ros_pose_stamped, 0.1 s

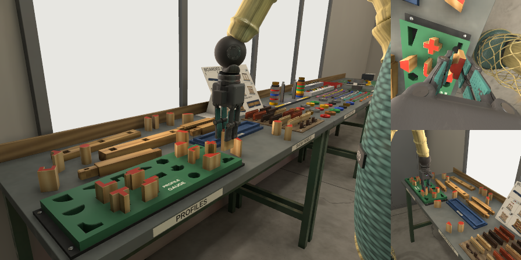R 510 -219 113, 0 0 -100, -94 35 0, 22. Base. Camera 300 518 354, 37 -88 -29, -92 -39 1
pose: {position: {x: 0.5098, y: -0.2194, z: 0.1131}, orientation: {x: -0.571, y: 0.821, z: 0.001, w: 0.002}}
gripper: {position: 0.0220}
base: {forward: 0.0000, left: 0.0000, turn_left: 0.000}

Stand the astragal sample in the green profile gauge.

pose: {position: {x: 0.5074, y: -0.2275, z: 0.0859}, orientation: {x: -0.575, y: 0.818, z: -0.003, w: 0.000}}
gripper: {position: 0.0135}
base: {forward: 0.0001, left: 0.0000, turn_left: 0.000}
